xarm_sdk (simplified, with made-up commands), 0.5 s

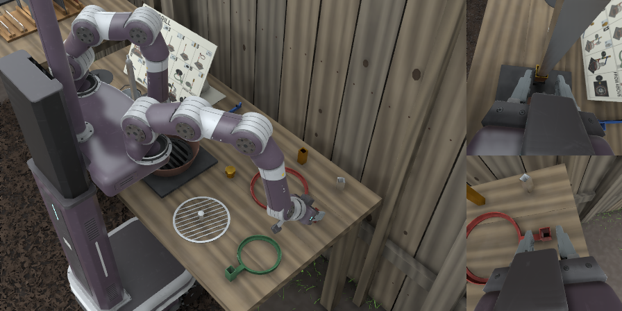R 405 -551 58, 73 0 -68, -1 -100 -1, 47. L 230 124 130, 8 69 -71, 100 -9 3, 50. Base. Camera -490 -1172 1427, 46 51 -73, 74 -67 0
right.set_servo_cartesian([404.8, -550.9, 57.7, -179.1, -46.8, -1.0])
right.set_gripper_position(424)
left.set_servo_cartesian([230.0, 124.0, 130.5, 177.3, -44.4, 87.0])
left.set_gripper_position(450)
base.move(0.0, 0.0, 0.0)

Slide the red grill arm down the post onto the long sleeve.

right.set_servo_cartesian([422.1, -553.0, 32.9, -179.5, -47.0, -0.5])
right.set_gripper_position(0)
left.set_servo_cartesian([291.4, 107.2, 157.5, 168.8, -33.9, 99.1])
base.move(0.0, -0.1, 0.0)
